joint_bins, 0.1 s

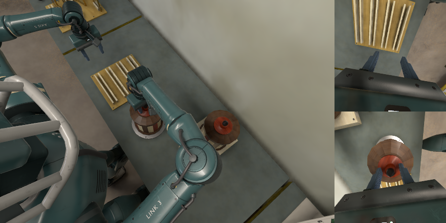R joints 107 -7 -105 87 -71 75 -5, 370 115 193, 0 0 -100, -100 -6 0, 47. L joints 76 97 -75 116 -88 91 -72, 322 463 200, 0 0 -100, -100 1 0, 61. Torso joints 340. Base. Camera 256 -169 871, 24 30 -93, 81 -58 2

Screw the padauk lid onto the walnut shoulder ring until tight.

124 129 132 128 125 131 89 108 128 128 128 128 128 128 128 141 128 128 128 128
